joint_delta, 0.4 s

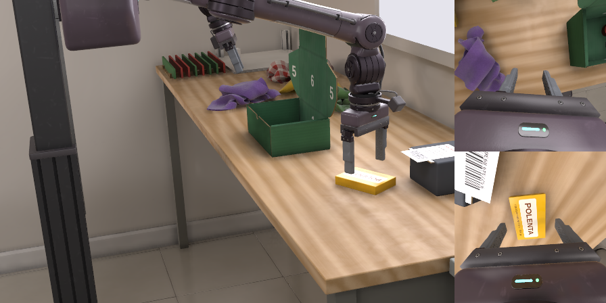R joints 76 48 -97 52 -71 3 157, 554 -436 56, -1 0 -100, -88 -48 0, 99. L joints 50 68 -58 120 -72 -22 115, 453 242 153, 30 -14 -94, -29 -95 5, 50. Torso joints 841. Base. Camera -52 -1795 585, 20 93 -31, 97 -24 -7

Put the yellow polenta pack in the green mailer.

R495500501502506497499500 L500499500499500500500500 B500500500
